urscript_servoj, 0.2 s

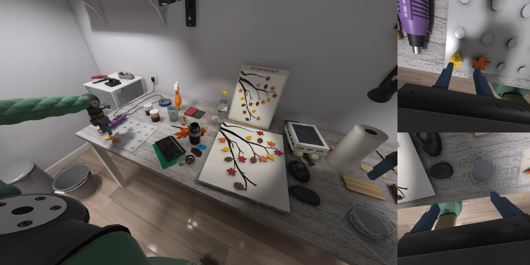R joints 125 83 -117 133 98 -93 49, 523 -422 1041, 0 0 -100, 0 -100 0, 110. L joints 45 95 -64 97 92 -71 -3, 548 801 831, 0 -1 -100, -9 -100 1, 44. Torso joints 630. Base. Head 21 41. Camera 136 32 1398, 71 27 -66, 35 -93 0
servoj([2.1837, 1.4447, -2.0506, 2.3149, 1.7065, -1.6154, 0.8584]) # right
rq_move(0) # right
servoj([0.7892, 1.6662, -1.1155, 1.6970, 1.6042, -1.2344, -0.0515]) # left
rq_move(154) # left
set_torso([0.630])
set_base([0.000, 0.000, 0.0000])
set_head([0.3626, 0.7100])

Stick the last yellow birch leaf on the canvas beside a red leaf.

servoj([2.1834, 1.4449, -2.0509, 2.3141, 1.7062, -1.6153, 0.8573]) # right
servoj([0.7816, 1.6675, -1.1166, 1.6618, 1.6112, -1.2285, -0.0374]) # left
set_base([0.000, 0.000, 0.0001])
